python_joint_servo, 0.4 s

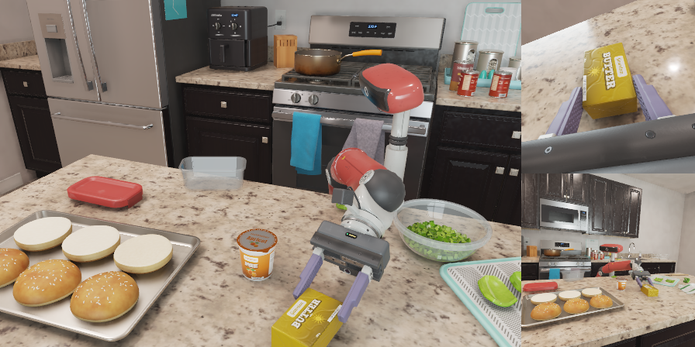R joints -87 28 31 52 -57 52 -134, -12 717 953, 22 87 -43, 97 -25 0, 62. Torso joints 186. Camera -106 1186 1369, 34 -85 -41, -93 -37 0
arm.servo_j([-1.520, 0.496, 0.540, 0.903, -0.992, 0.904, -2.332])
arm.gripper.move(0.062)
torso.move(0.186)

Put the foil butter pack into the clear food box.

arm.servo_j([-1.320, 0.219, 0.606, 1.247, -0.827, 0.762, -2.354])
arm.gripper.move(0.042)
